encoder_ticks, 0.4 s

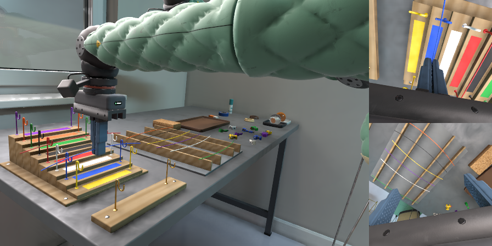R joints 122 74 -107 114 -77 99 -141, 646 -477 277, 0 0 -100, 0 -100 0, 110. L joints 89 3 -93 66 90 -87 100, 877 -205 74, 0 0 -100, 59 -81 0, 1. Torso joints 505. Camera 894 342 254, -35 -91 -20, -94 34 8
3432,2893,827,3341,1166,3169,444,110,3062,2077,995,2801,3069,1058,3184,1,505

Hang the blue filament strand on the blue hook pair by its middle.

3431,2893,827,3341,1166,3168,444,110,3063,2077,987,2800,3072,1065,3178,24,505
